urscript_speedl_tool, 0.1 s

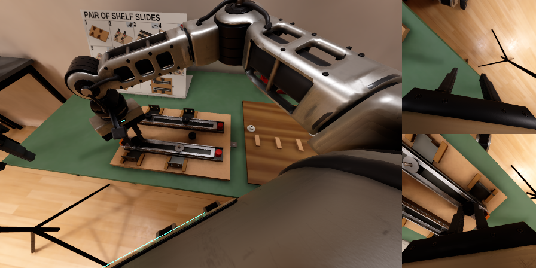R -207 353 231, 0 100 0, -71 0 -70, 23. L -473 314 142, 0 100 0, -91 0 -42, 52. Base. Head -25 54. Camera 391, 0 81 58, 100 0 0

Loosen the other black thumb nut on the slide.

speedl(in_tool([0.000, 0.000, 0.000, 0.03, 0.02, -2.10]), a=5) # right
rq_move(225) # right
speedl(in_tool([0.000, 0.000, 0.000, 0.00, 0.00, 0.00]), a=5) # left
rq_move(135) # left
set_base([0.000, 0.000, 0.00])
set_head([0.00, 0.00])
